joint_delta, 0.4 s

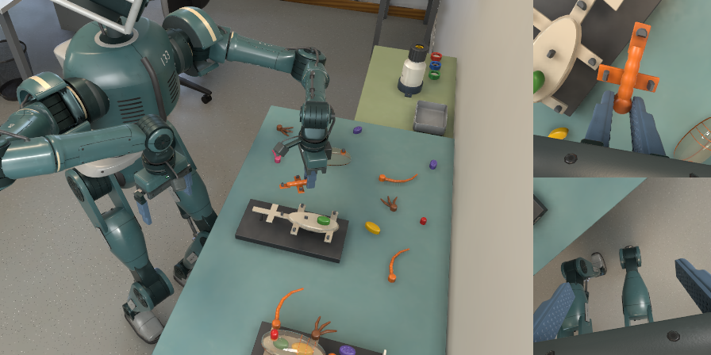R joints 123 43 -114 129 -71 76 -101, 329 -144 168, 0 0 -100, 0 -100 0, 110. L joints 75 38 -70 94 79 -102 -76, 492 179 112, 0 0 -100, -77 64 0, 19. Torso joints 366. Base. Camera 997 -569 1014, -46 53 -71, 75 66 1

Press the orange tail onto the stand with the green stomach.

R501500501500501500500500 L510370458452481520355490 B500500500
